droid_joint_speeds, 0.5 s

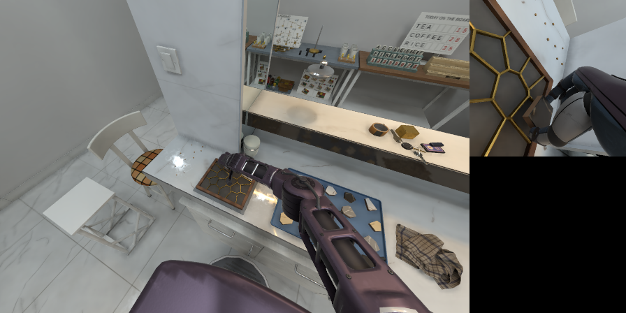R joints 62 -16 -108 45 48 -25 4, 508 241 52, 38 -6 -92, 20 98 2, 24, tips 12 13 104, 13 64 105, 5 37 55, -8 35 49, -18 33 45. Torso joints 823. Base. Camera 120 31 687, 56 25 -79, 41 -91 0

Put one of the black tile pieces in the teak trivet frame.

[0.00, 0.01, 0.00, 0.02, -0.03, -0.01, 0.02, 0.88, 0.000, 0.000, 0.000, 0.000, 0.000, 0.000, 0.000, 0.000, 0.000, 0.000, 0.000, 0.000, 0.000, 0.000, 0.000, 0.000, 0.000, 0.000, 0.000]
